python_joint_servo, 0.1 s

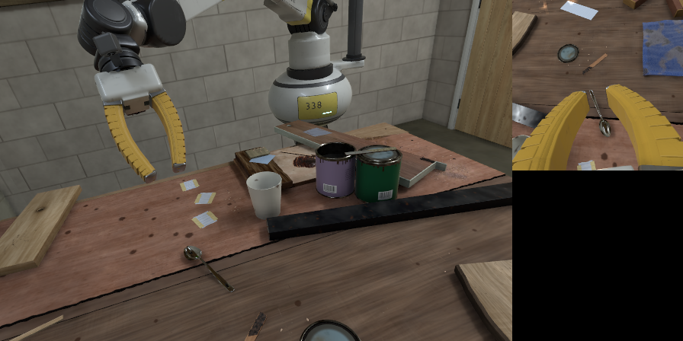R joints 36 70 104 39 73 111, 820 -383 193, 59 31 -75, 46 -89 0, 25. Torso joints 146. Camera 1203 -249 380, -88 -1 -47, 6 99 -12
arm.servo_j([0.629, 1.223, 1.818, 0.674, 1.268, 1.932])
arm.gripper.move(0.025)
torso.move(0.146)

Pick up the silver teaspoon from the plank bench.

arm.servo_j([0.629, 1.222, 1.819, 0.675, 1.268, 1.932])
arm.gripper.move(0.024)
torso.move(0.129)
